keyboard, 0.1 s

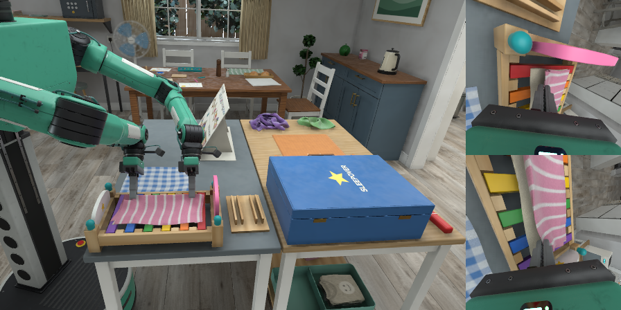R -309 592 808, 7 78 -62, 8 -62 -78, 3. L -115 593 824, 6 79 -60, 8 -61 -79, 2. Base. Camera 688, 2 47 88, 100 -4 0

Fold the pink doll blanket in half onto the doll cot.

R> a1 f1 w2 z3 L> a1 f2 w2 x2
